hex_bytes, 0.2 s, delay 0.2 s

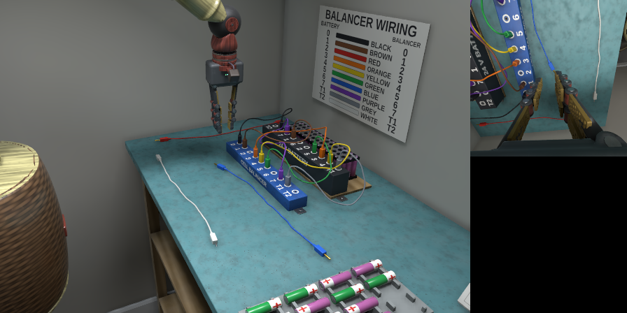R -32 427 1047, -2 100 5, -94 0 -35, 25. Base. Camera 576, 0 45 89, 100 0 0

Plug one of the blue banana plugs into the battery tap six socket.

81E81F8697C0781651CEB800800800
